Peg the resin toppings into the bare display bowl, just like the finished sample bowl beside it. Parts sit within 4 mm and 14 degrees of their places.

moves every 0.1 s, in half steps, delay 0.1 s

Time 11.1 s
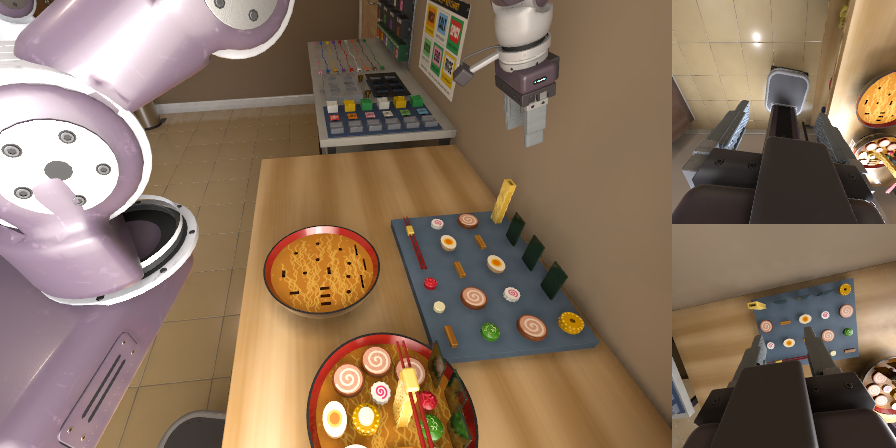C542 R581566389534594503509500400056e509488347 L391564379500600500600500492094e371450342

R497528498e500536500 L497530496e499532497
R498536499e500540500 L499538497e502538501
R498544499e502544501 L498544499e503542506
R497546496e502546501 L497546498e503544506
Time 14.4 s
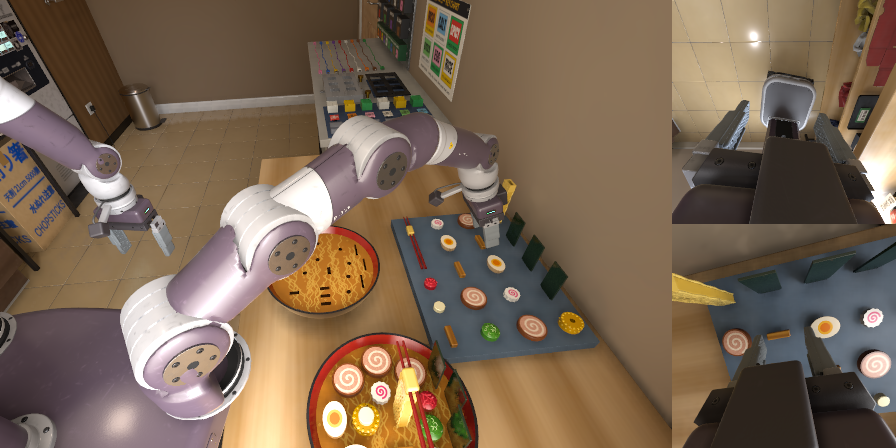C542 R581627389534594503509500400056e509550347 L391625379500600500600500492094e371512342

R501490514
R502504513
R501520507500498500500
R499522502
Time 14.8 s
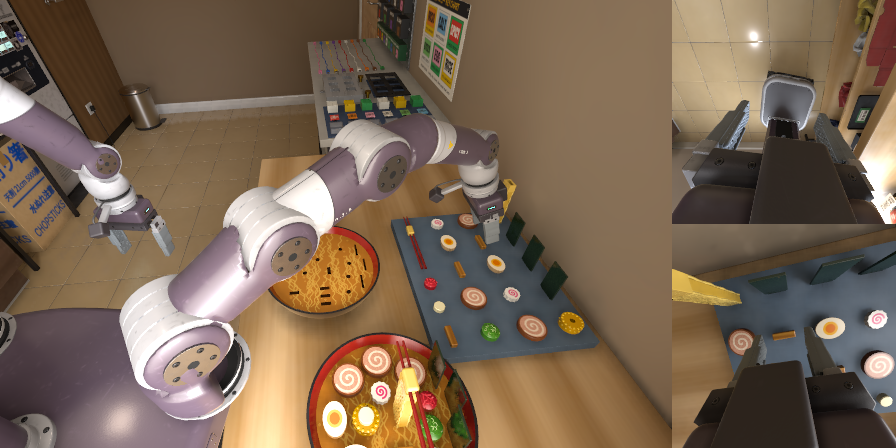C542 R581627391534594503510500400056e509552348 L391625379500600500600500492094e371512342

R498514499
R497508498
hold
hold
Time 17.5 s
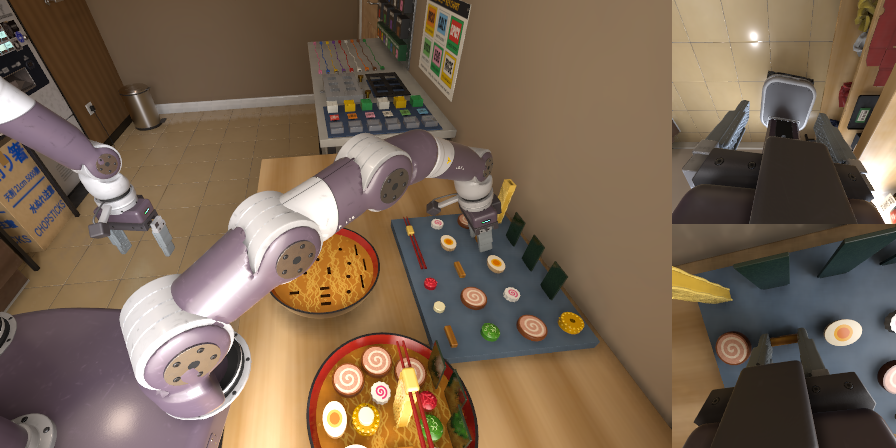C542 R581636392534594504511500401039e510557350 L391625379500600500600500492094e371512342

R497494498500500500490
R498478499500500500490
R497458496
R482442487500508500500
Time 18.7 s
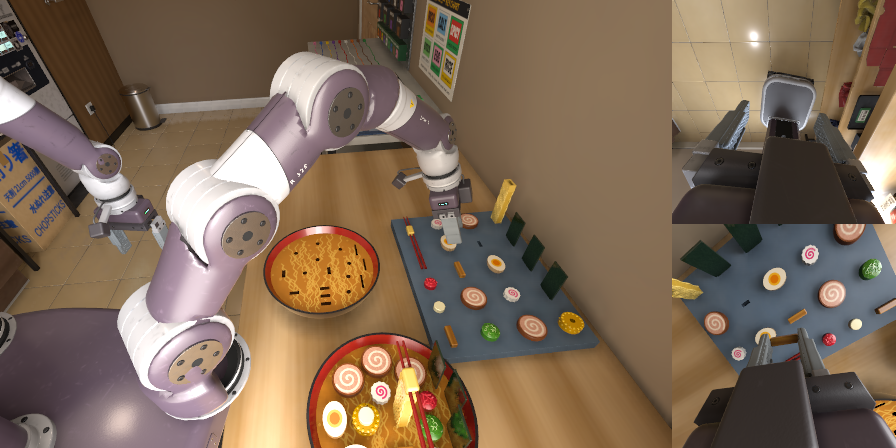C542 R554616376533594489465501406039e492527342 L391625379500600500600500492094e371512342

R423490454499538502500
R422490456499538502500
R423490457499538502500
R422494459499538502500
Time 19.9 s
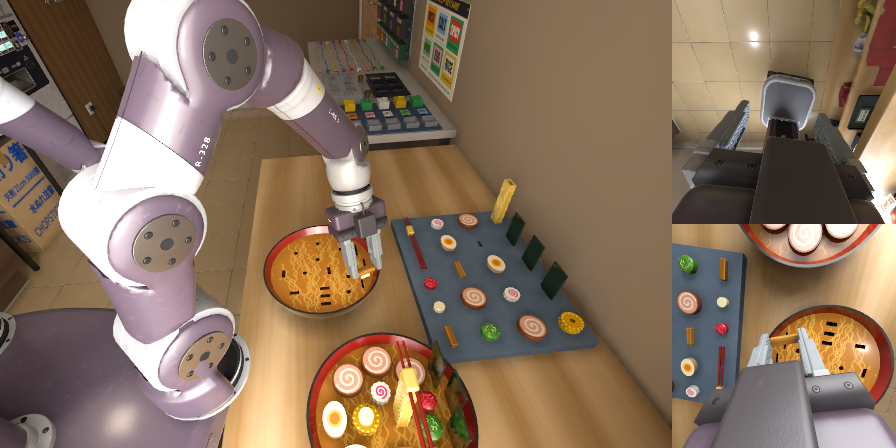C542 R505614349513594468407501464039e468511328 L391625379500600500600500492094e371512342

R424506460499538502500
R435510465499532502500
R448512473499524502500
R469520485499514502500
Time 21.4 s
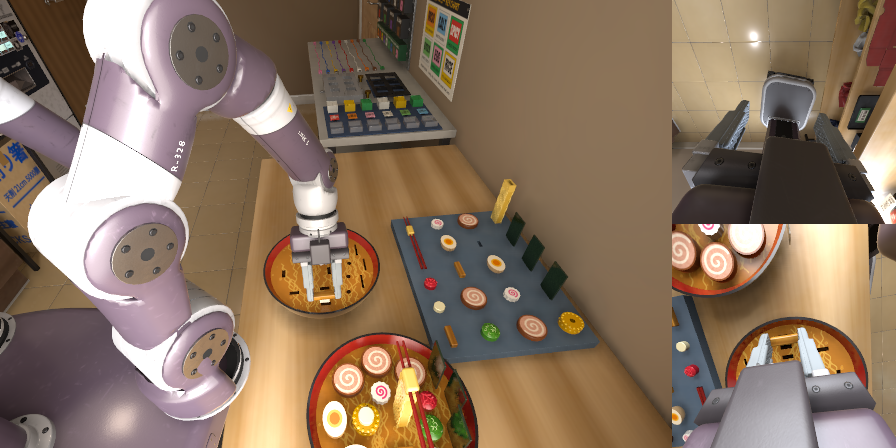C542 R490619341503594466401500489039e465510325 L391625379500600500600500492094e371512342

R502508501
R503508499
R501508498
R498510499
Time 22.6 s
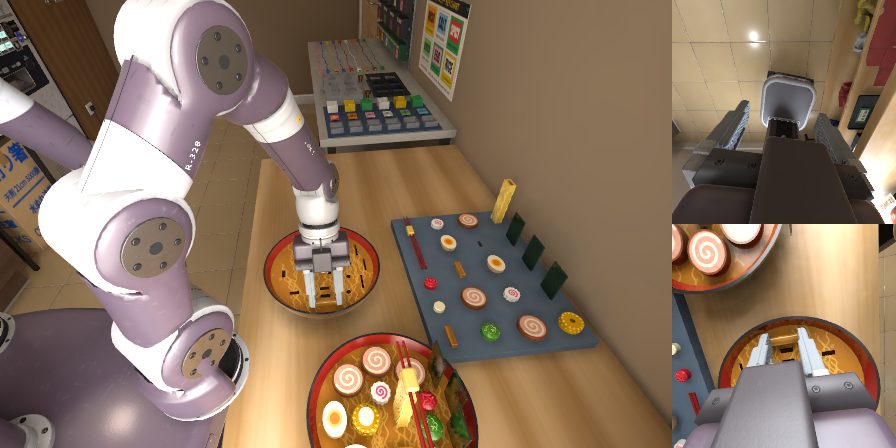C542 R491625342503594466401500489039e467513329 L390625379500600500600500492094e371512342

hold
hold
hold
R498498499500500500510
R498498499500500500507
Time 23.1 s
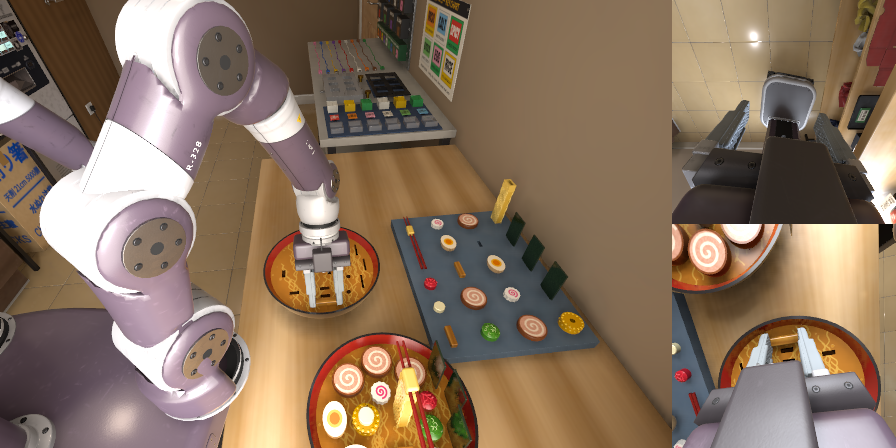C542 R491625342503594466401500489039e467513329 L391625379500600500600500492094e371512342

hold
R499484497501500498500
R499466497
R512458495502496501500
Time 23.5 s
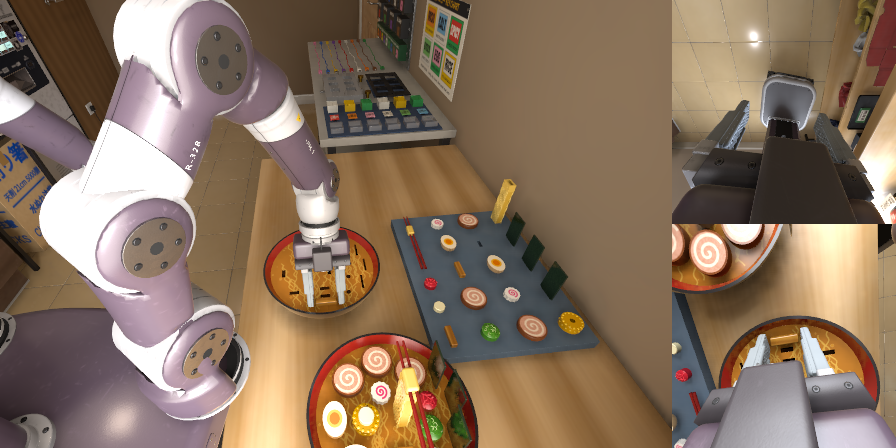C542 R491622342504594466401500489046e466511327 L391625379500600500600500492094e371512342

R531458494502490501500
R562470491500480500500
R591484489500472500521
R607494489502468501500
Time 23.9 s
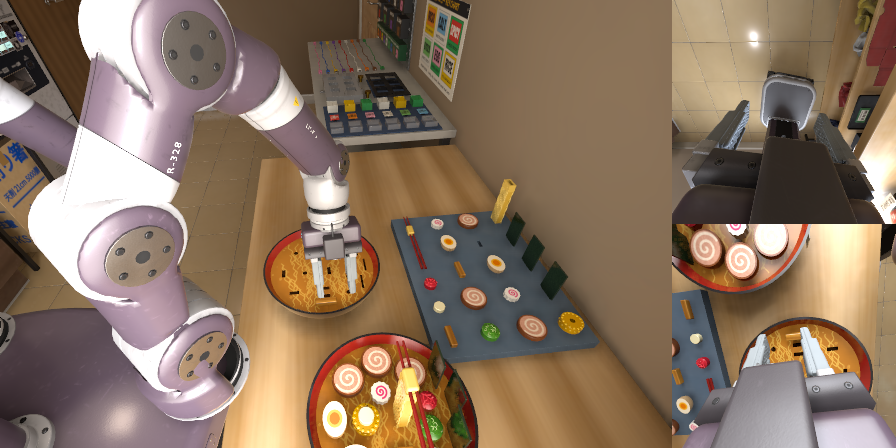C542 R501615341507594468402500478051e468510324 L390625379500600500600500492094e371512342

R612500489502464501500
R612506489503464499500
R612508489503464499500
R613510488501464498500
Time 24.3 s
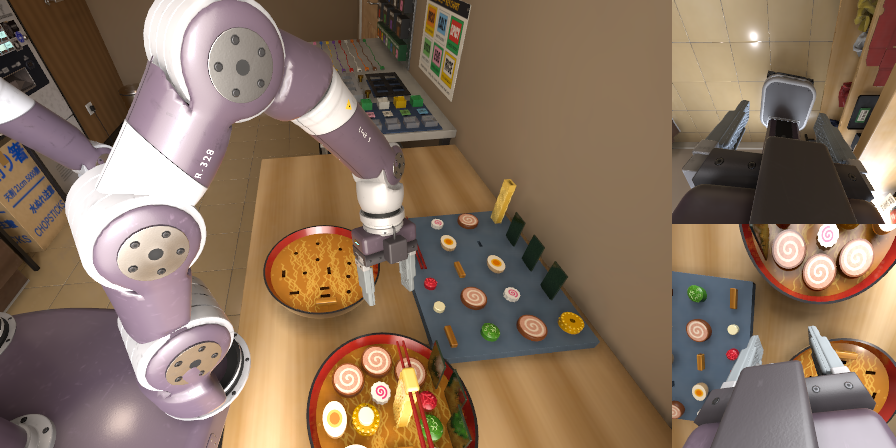C542 R522616339512595472410498457067e477513324 L391625379500600500600500492094e371512342

R610512488501466498500
R610512488503466499500
R612514489503464499500
R609516490503464499500
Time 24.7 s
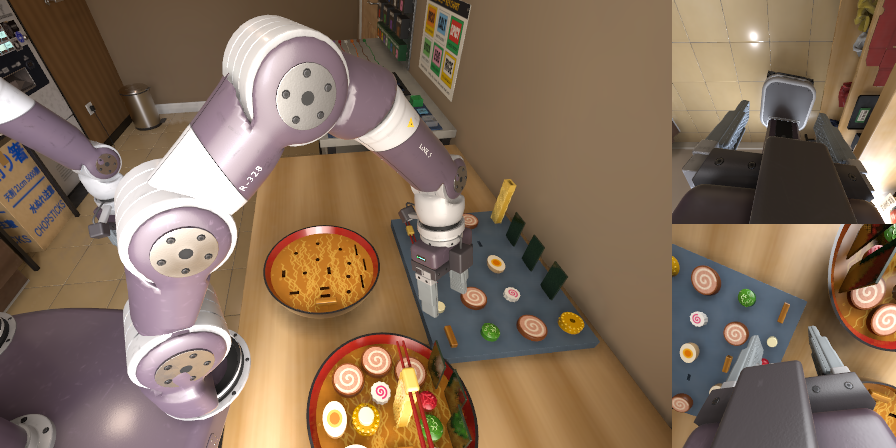C542 R550619337517596478426498433067e494521325 L391625379500600500600500492094e371512342

R609518490503464499500
R609520490504464497500
R608522492504466497500
R593522493503470499500
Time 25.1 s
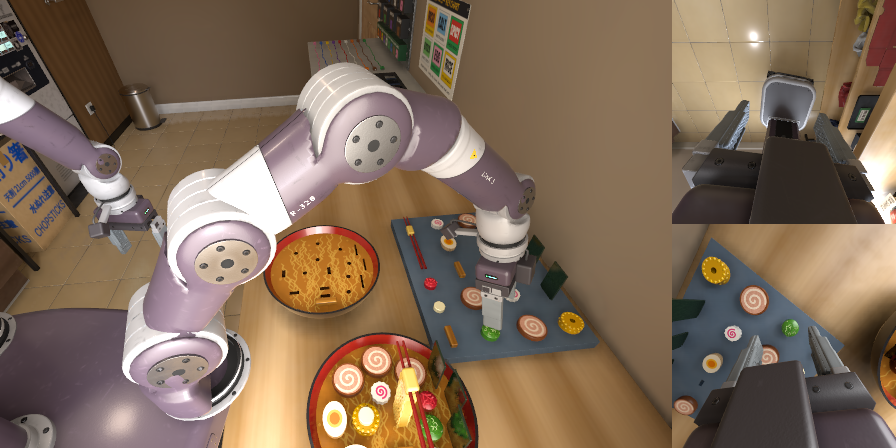C542 R571623335521597484444499417067e504529324 L391625379500600500600500492094e371512342

R573524493501476498500
R541526496502486497500
R514528499
R500518500
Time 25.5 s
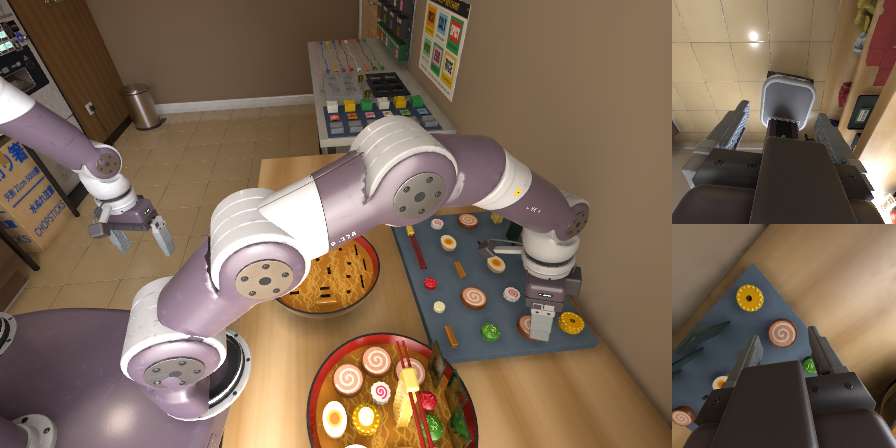C542 R587628334523597489459500409067e515540322 L391625379500600500600500492094e371512342

hold
R498498499
hold
hold
hold
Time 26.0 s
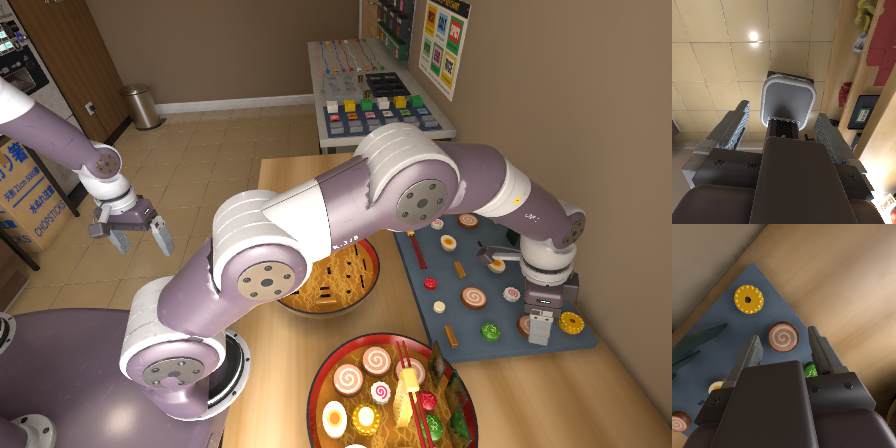C542 R587631334524597490459500409067e515541322 L391625379500600500600500492094e371512342

hold
R499510502
R500522504
R501524503
R500518500
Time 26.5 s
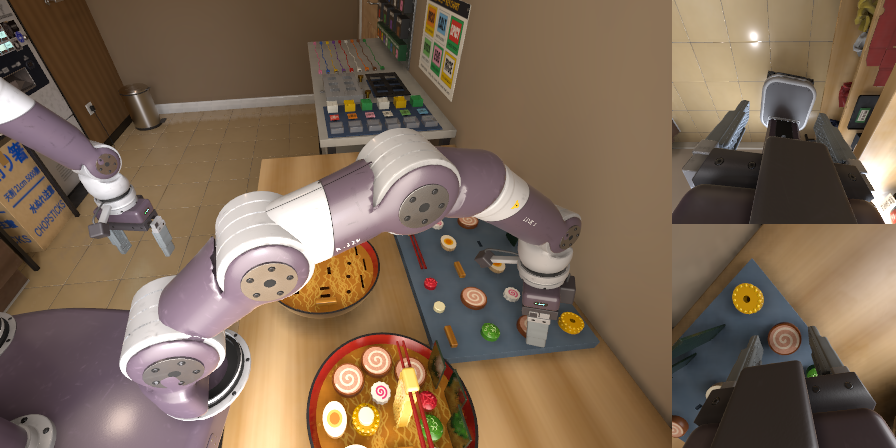C542 R587634335524597490459500409067e516543323 L391625379500600500600500492094e371512342

R498508499
hold
hold
R497498498500500500460
R498498499500500500460
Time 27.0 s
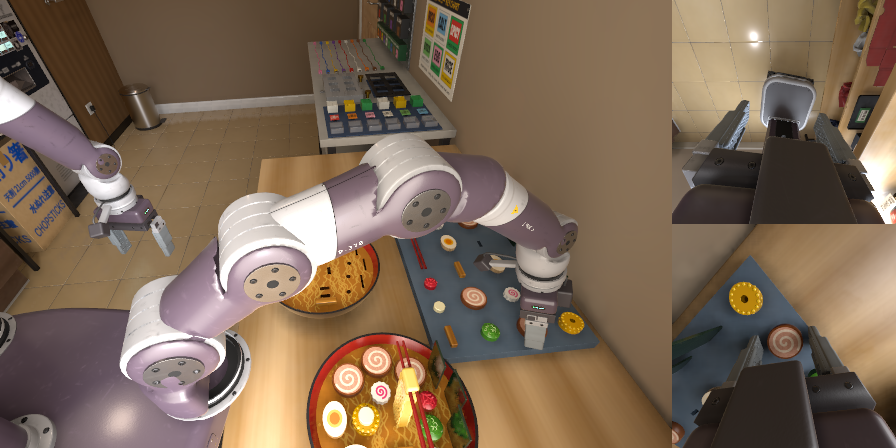C542 R587636335524597490459500409067e517545323 L391625379500600500600500492094e371512342

R498498499500500500460
R498498499500500500490
R498488499500500500490
R498470499500500500490
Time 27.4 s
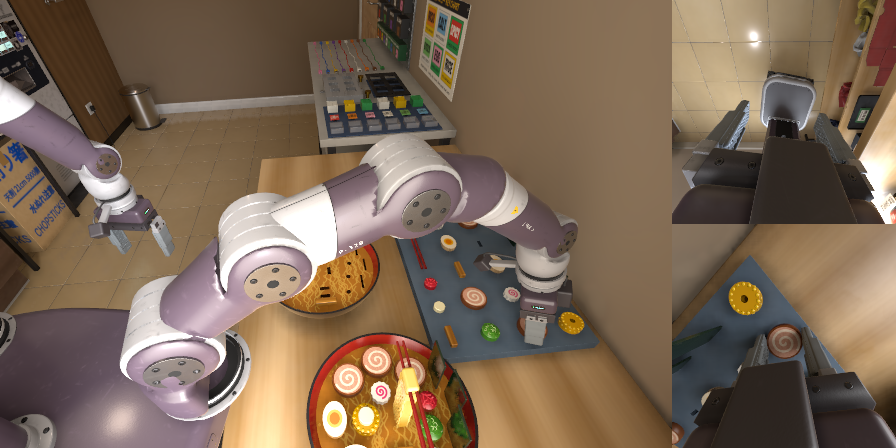C542 R587636335523597490459500409049e517545323 L391625379500600500600500492094e371512342

R493450501
R485438503
R462438511
R435446521
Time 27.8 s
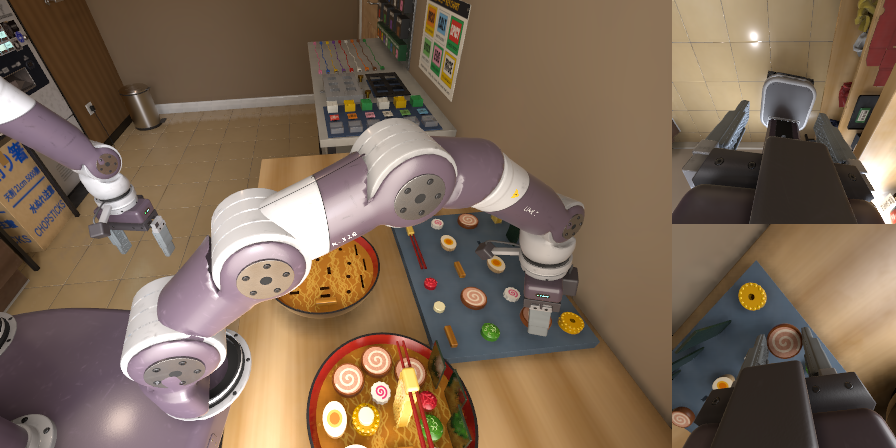C542 R586627335524597490459500409049e514539323 L391625379500600500600500492094e371512342

R415456528
R404468531
R402476532
R401482534
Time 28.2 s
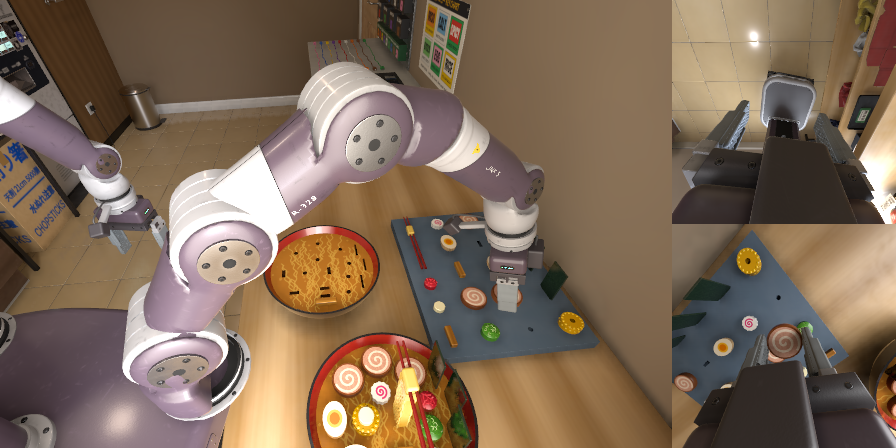C542 R567617342525596490459501409049e497523325 L391625379500600500600500492094e371512342

R401486534
R401488534
R401490534
R398492534
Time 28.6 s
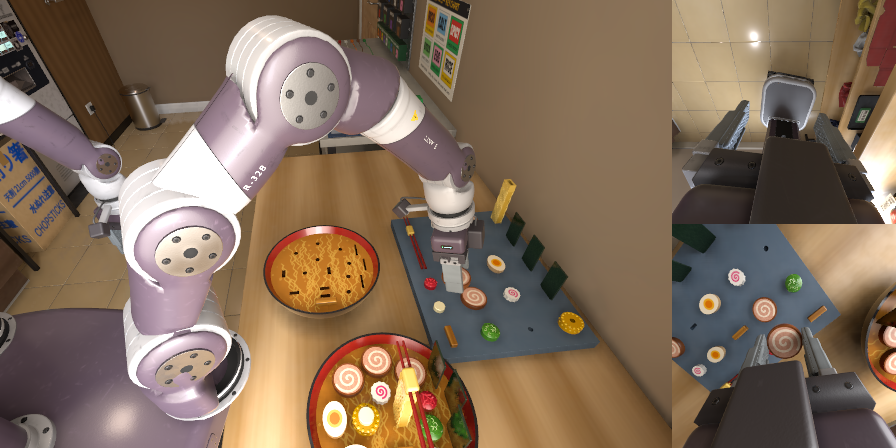C542 R548615349525596490459500409049e487517326 L391625379500600500600500492094e371512342

R399494533
R399494533
R398496534
R400498535
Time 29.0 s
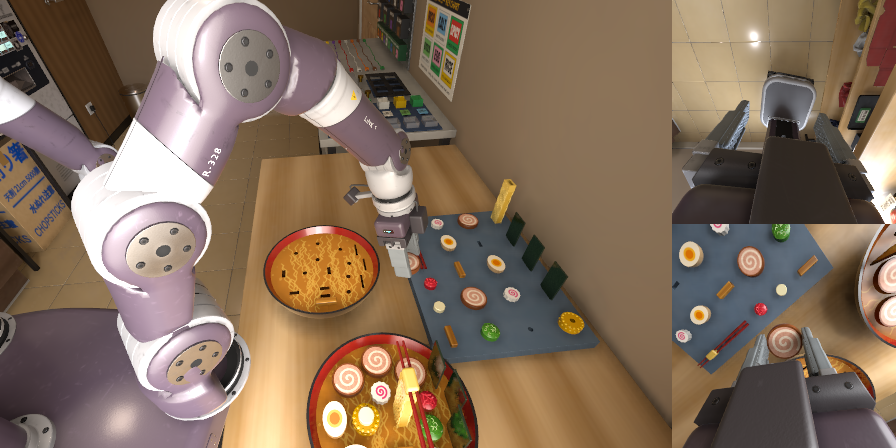C542 R527613356525596489459500409049e474512326 L391625379500600500600500492094e371512342

R401498534
R398500534
R398502534
R398502534
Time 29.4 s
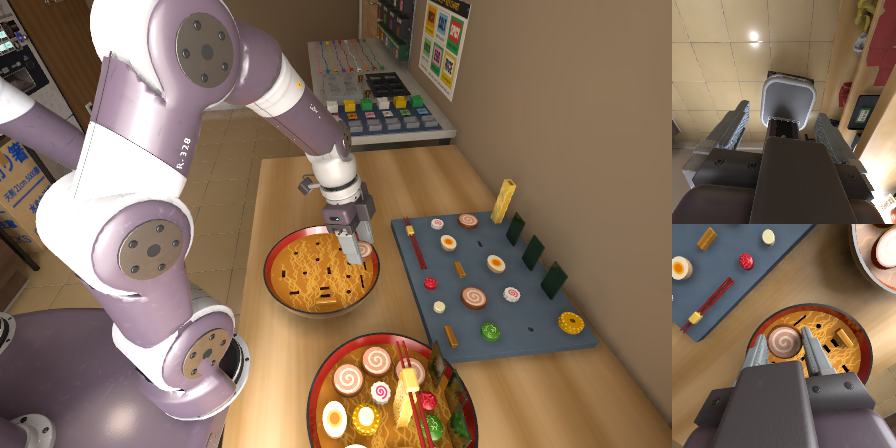C542 R503613364525596489459500409049e462510327 L391625379500600500600500492094e371512342

R399504533
R399506533
R409510531
R426514525
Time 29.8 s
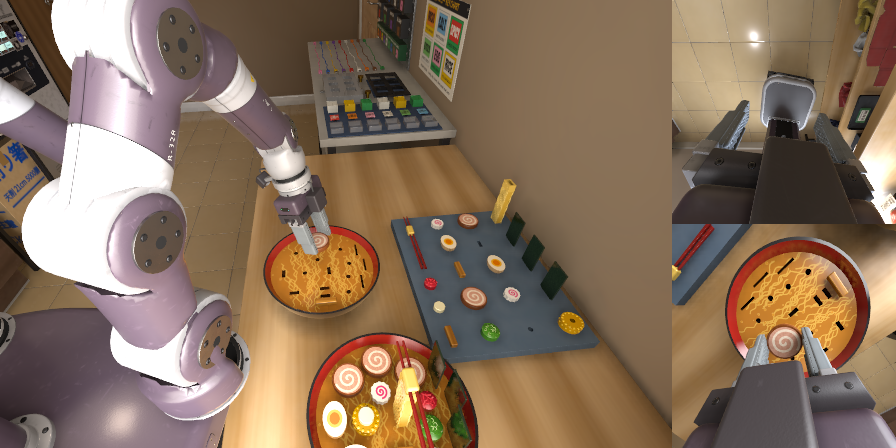C542 R482614372525596489459500409049e455511330 L390625379500600500600500492094e371512342

R452518516
R478524506
R494522499
hold
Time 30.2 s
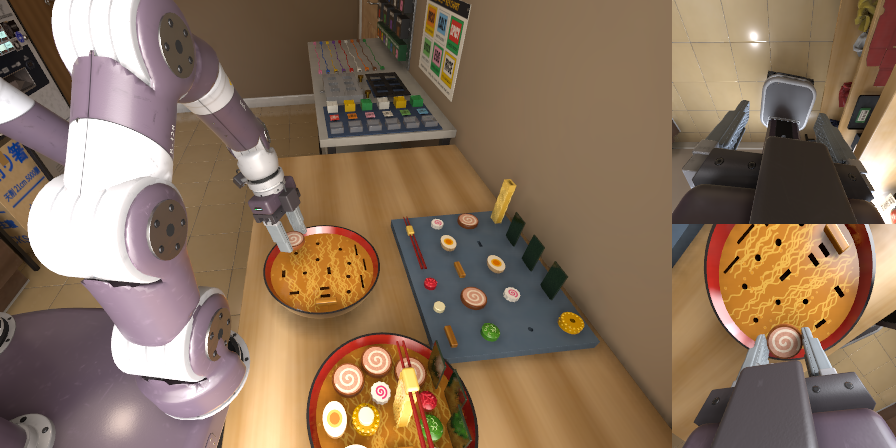C542 R473619374524596489459500409049e454513334 L390625379500600500600500492094e371512342

R500500500
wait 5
R499498497
hold
hold
hold
hold
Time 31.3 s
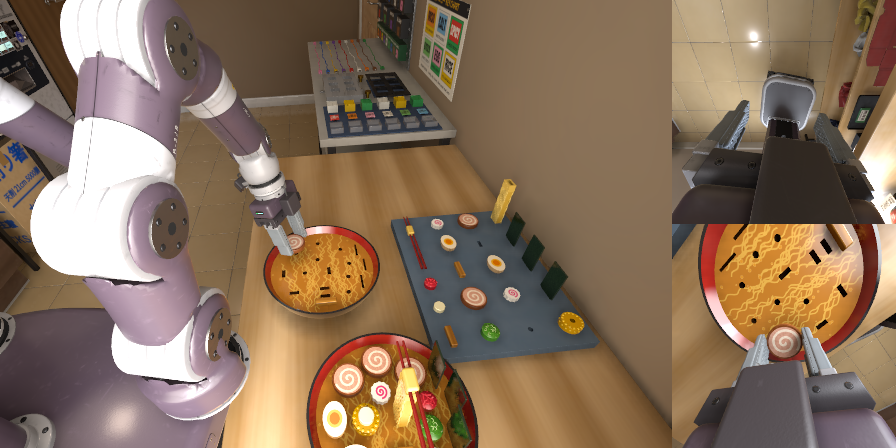C542 R473619375524597489459500409049e454513334 L390625379500600500600500492094e371512342

hold
R501502498
R502506497e502500508
R502508497501500498500e502500508
R502508497e502502508
R501508498
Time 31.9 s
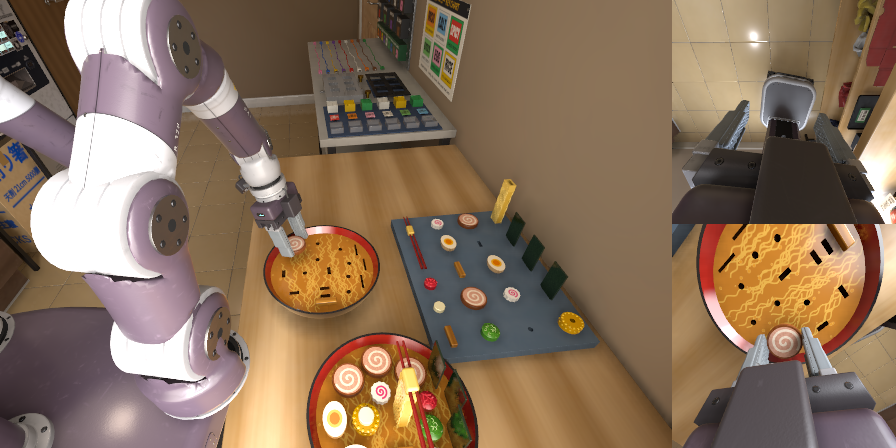C542 R474621374524596490459500409049e454513335 L390625379500600500600500492094e371512343

R499508497
R499510497
R498508499
R500508500
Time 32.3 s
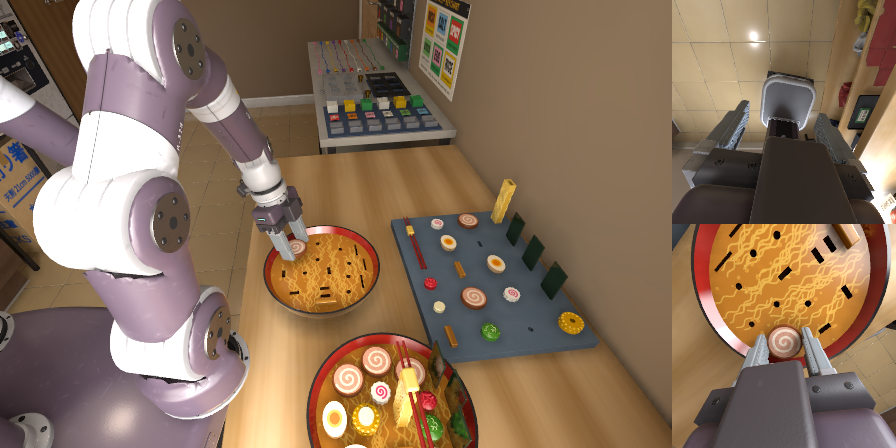C542 R474623374524596490459500409049e454514337 L390625379500600500600500492094e372512343

R501508498
R499508497
hold
R499502497
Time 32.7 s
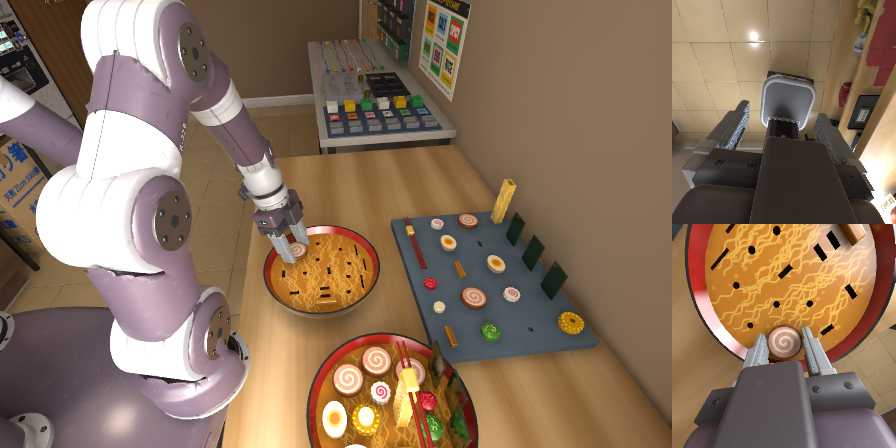C542 R474625374524596490459500409049e455515338 L390625379500600500600500492094e372512343

hold
hold
R499498497
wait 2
L499498497
R500498500500500500510
R500498500500500500507
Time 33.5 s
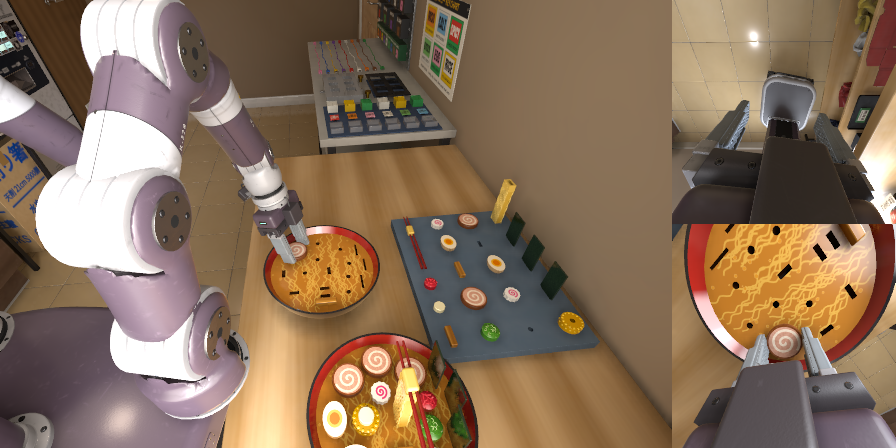C542 R474625374524596490459500409050e455515338 L390625379500600500600500492094e371512343

hold
hold
R499494497
R497478496
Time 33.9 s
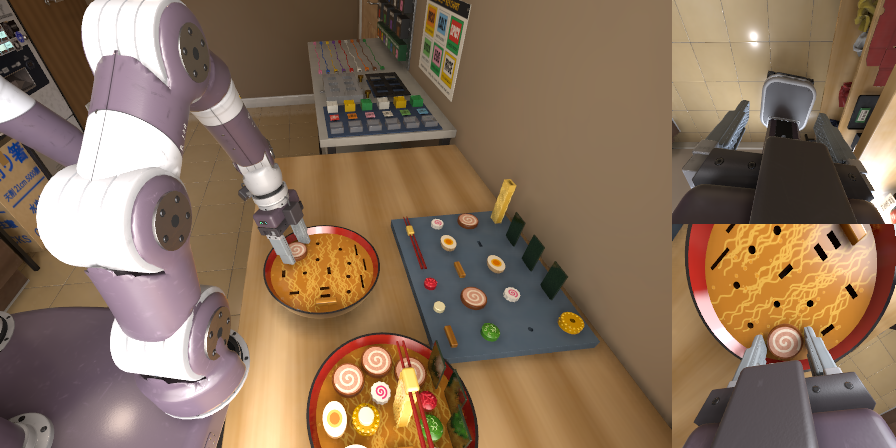C542 R474625374524596490459500409056e455515338 L390625379500600500600500492094e372512343

R502460497500498500500
R520438497499496497500
R543428497498494495506
R574440496499490493500
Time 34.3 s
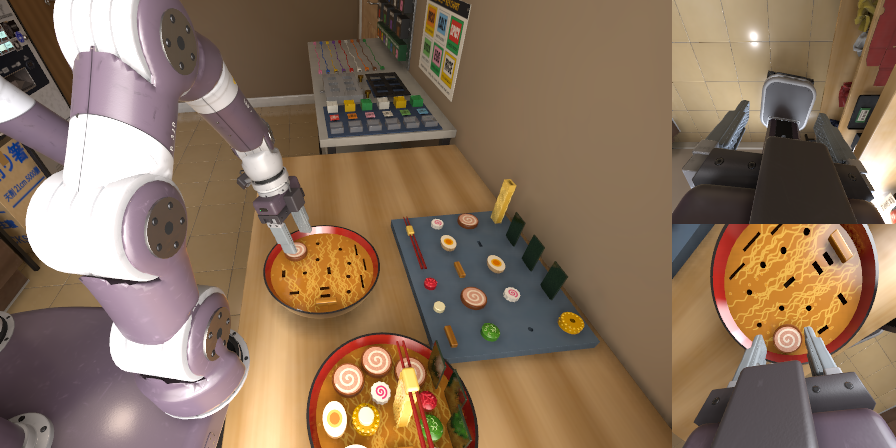C542 R477615374526596490461501408056e454511333 L390625379500600500600500492094e371512343

R597458495498488492500
R609476495497486489500
R615490496498484487500
R615500496498484487500
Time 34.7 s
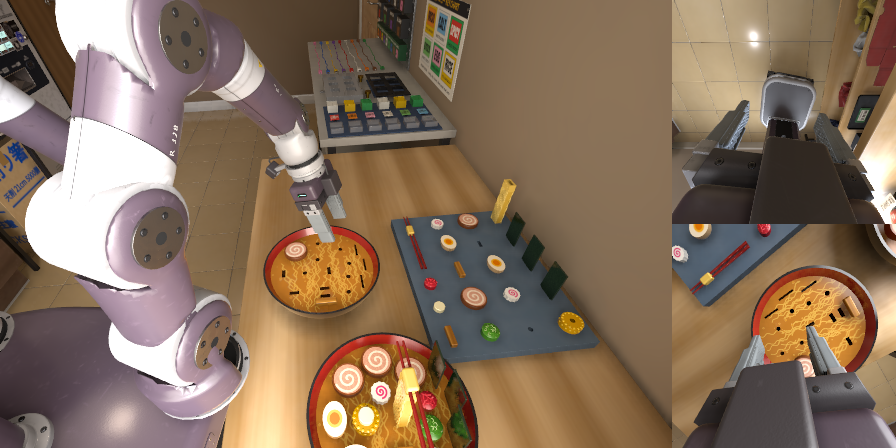C542 R501607374533594493472502404062e461509329 L391625379500600500600500492094e371512343

R614506493498486487500
R613510495498486487500
R613512495498484487500
R613516495499484486500
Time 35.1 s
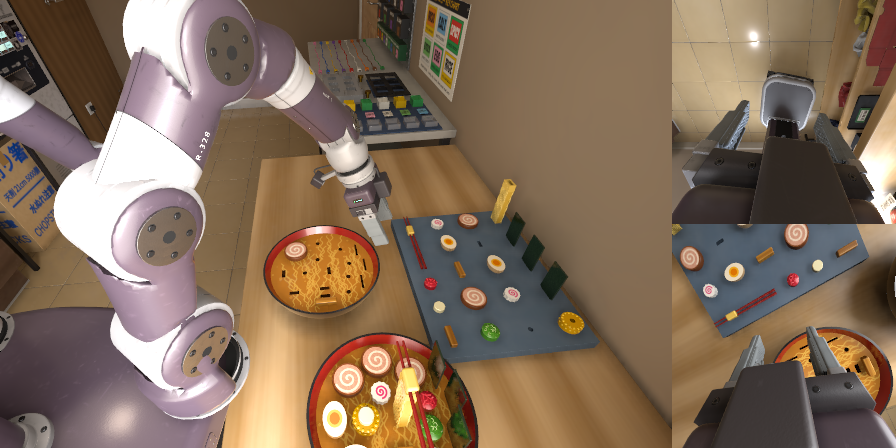C542 R526610373540591495483502401062e471513333 L391625379500600500600500492094e371512343

R613518495499484486500
R610520496498484487500
R609522495498484487500
R609524495498484487500
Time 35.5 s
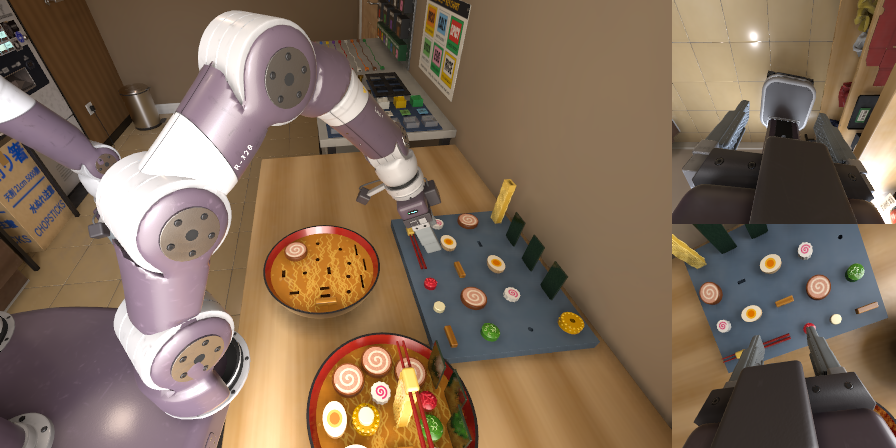C542 R550615373548588499495502400062e484520336 L391625379500600500600500492094e371512343

R608526496500486488500
R608528496501486487500
R601530495498486487500
R584530497499486490500
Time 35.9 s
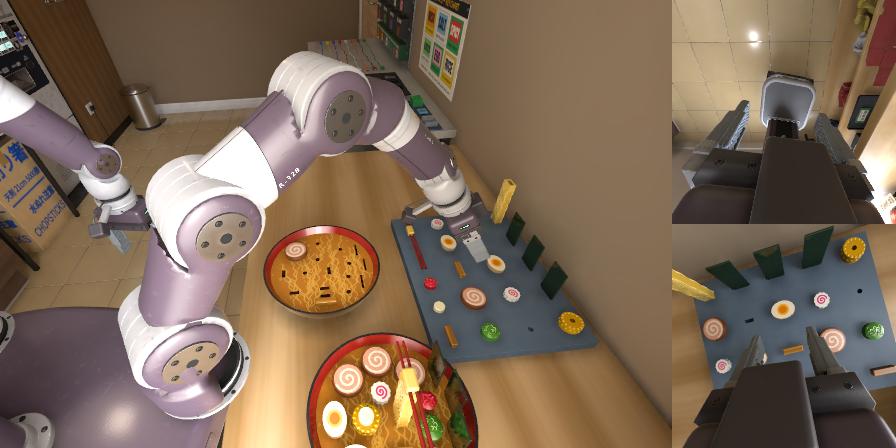C542 R574622373554584503506500400062e498531338 L391625379500600500600500492094e371512343

R565530498500490491500
R534530496
R510524499
R500514500501498498500
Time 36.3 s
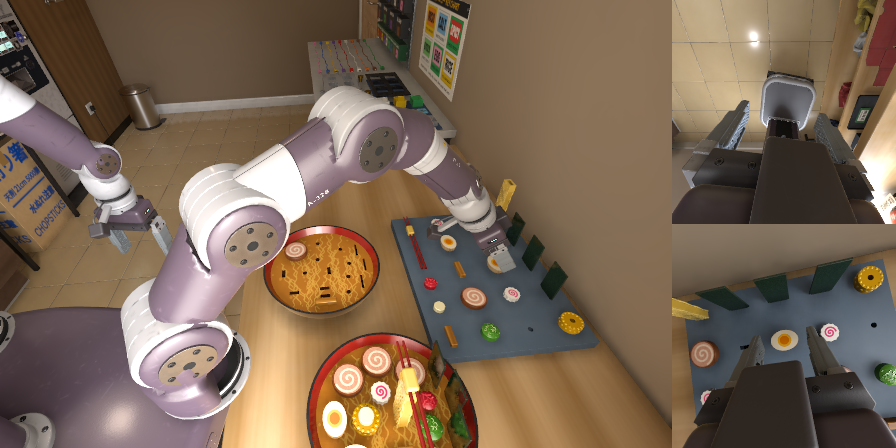C542 R583628372556582506510500400062e503537338 L391625379500600500600500492094e371512342

hold
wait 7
R497496498
hold
hold
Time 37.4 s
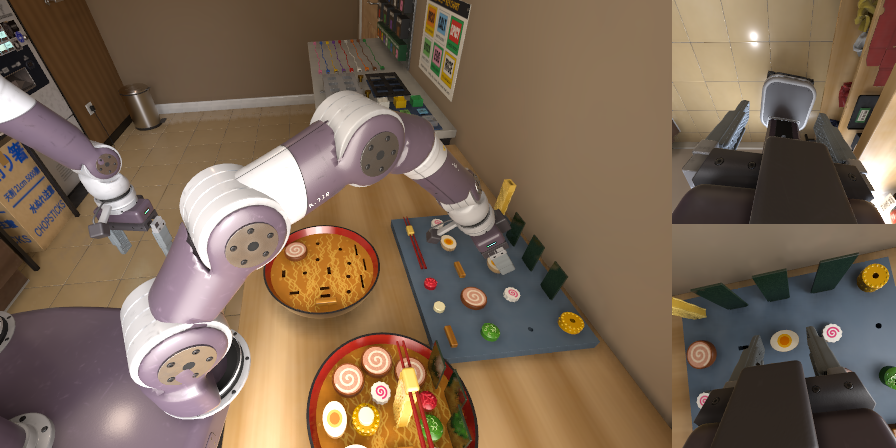C542 R583629373557582506511500401062e504539338 L391625379500600500600500492094e371512343

R498498499
R498506499
R497514501500498500500
R497520501
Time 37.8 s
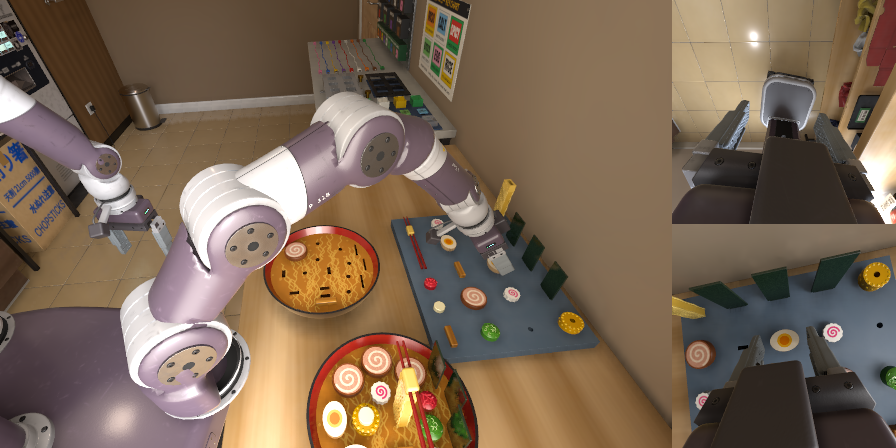C542 R583630373557582506511500401062e504539339 L391625379500600500600500492094e371512343

R498522499500498500500
R498518499
R497510498
R497502498
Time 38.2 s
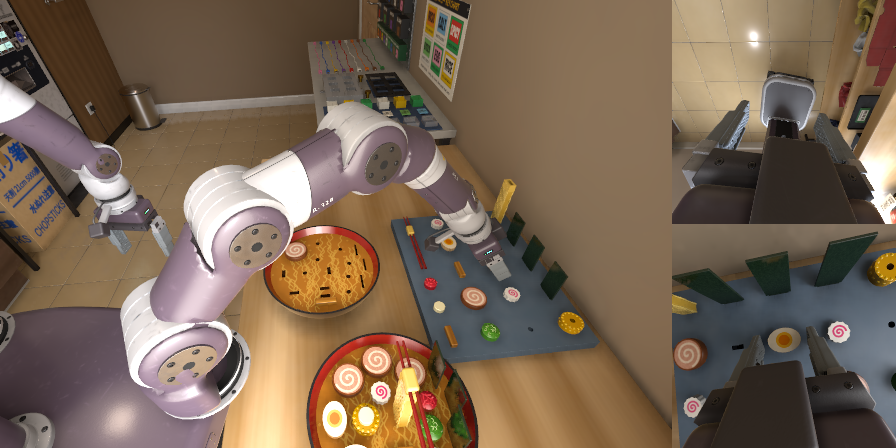C542 R582635373556582507512500401062e505542339 L391625379500600500600500492094e371512343

R498498499
hold
R498498499501500498460
R498496499501500498460
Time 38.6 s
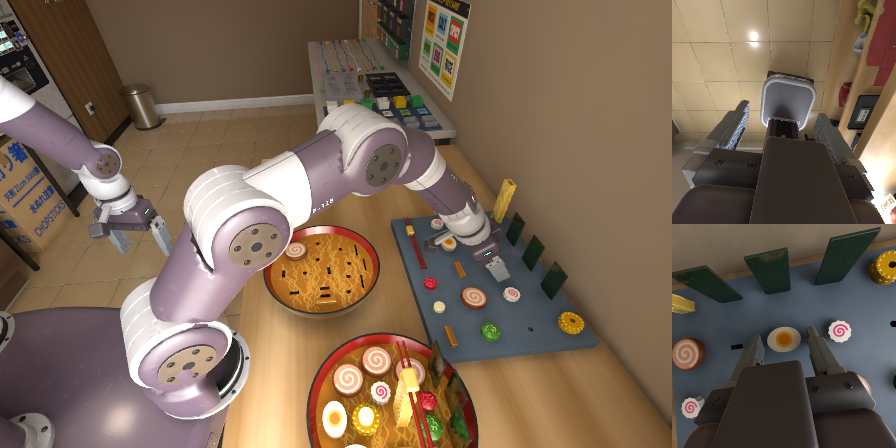C542 R582635373557582507512500401047e505543339 L391625379500600500600500492094e371512343

R498496499500500500460
R499496497500500500490
R497488496500500500490
R497468498500500500490
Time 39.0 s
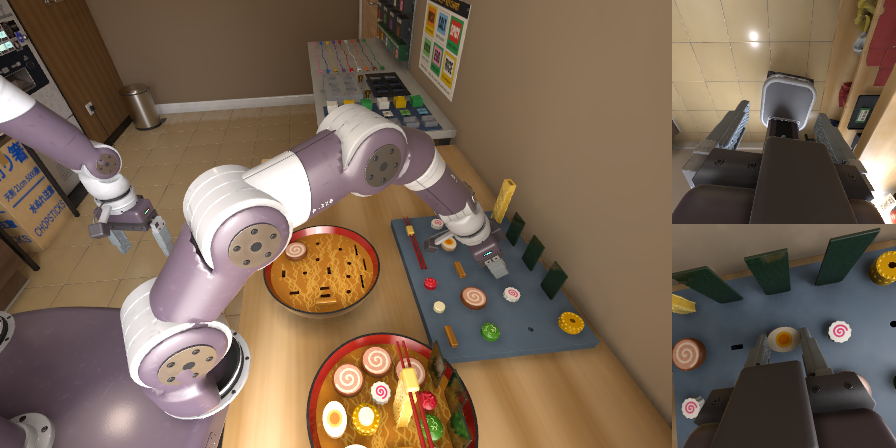C542 R582635373557582507513500401044e505543339 L391625379500600500600500492094e371512343

R488450498
R471434495
R447430493
R423442491
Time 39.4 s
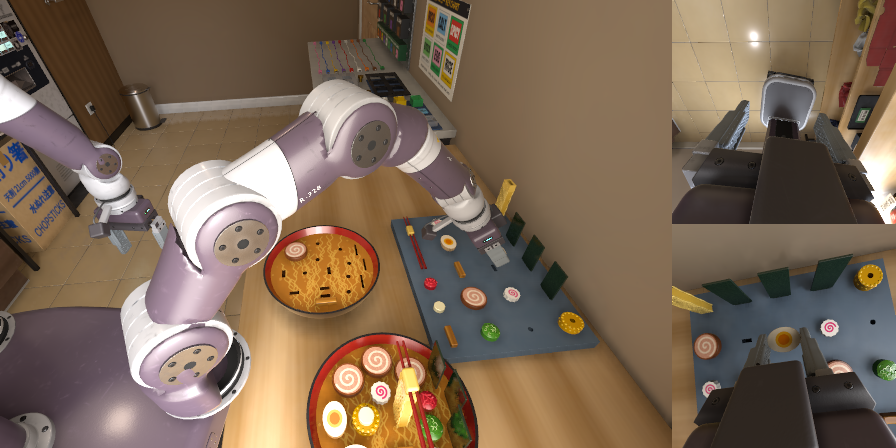C542 R578624372557582507513500401044e501535337 L391625379500600500600500492094e371512343

R405456490
R397468488
R395478487e433458481
R395482487499502502500e436462480
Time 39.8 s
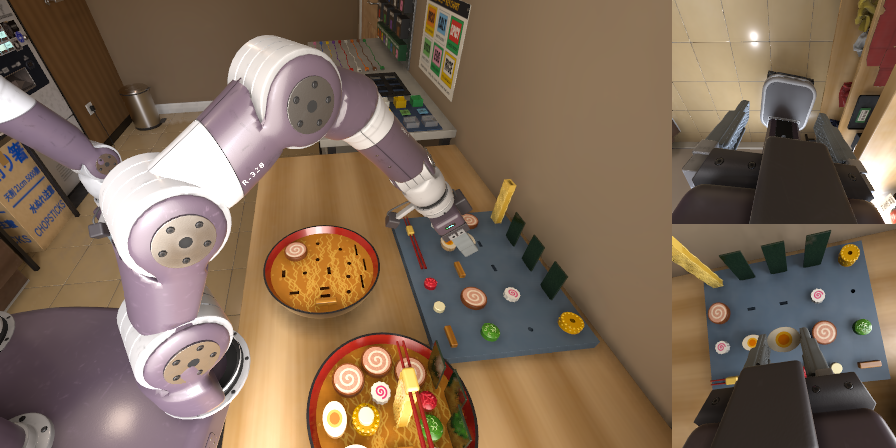C542 R558615370557582508513500401044e487523333 L391625379500600500600500492094e371512343

R392486488e437466478
R391490487
R392492488
R392496488
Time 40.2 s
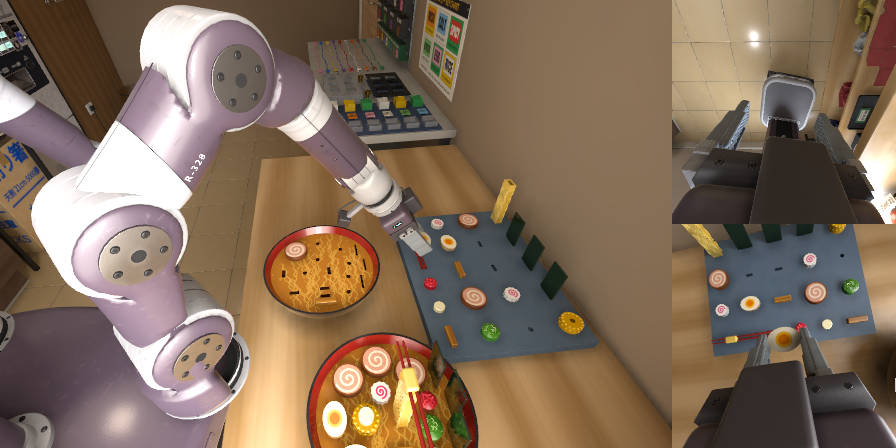C542 R535612368557582507512500401044e472516327 L391625379500600500600500492094e372512343

R391498487e452476480 Le500502500
R392500488e458470488 Le500502500
R391502489501502503500
R391502489
